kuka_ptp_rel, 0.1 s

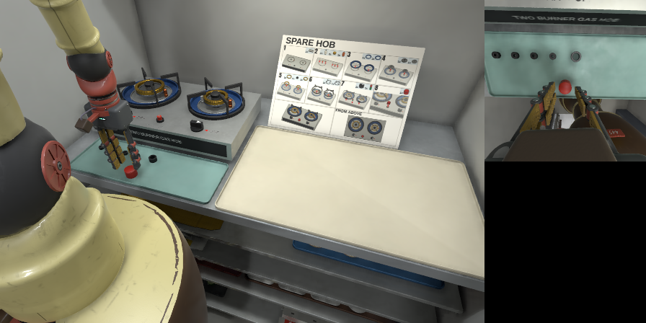R joints -23 3 46 111 0 21 25, 391 152 869, -1 0 -100, -5 -100 0, 43. Torso joints 250. Base. Camera -120 -295 1381, 73 17 -66, 22 -98 -1

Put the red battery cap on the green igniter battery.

PTP_REL {A1 0.08, A2 0.74, A3 0.52, A4 -0.43, A5 0.49, A6 -0.92, A7 -0.54}
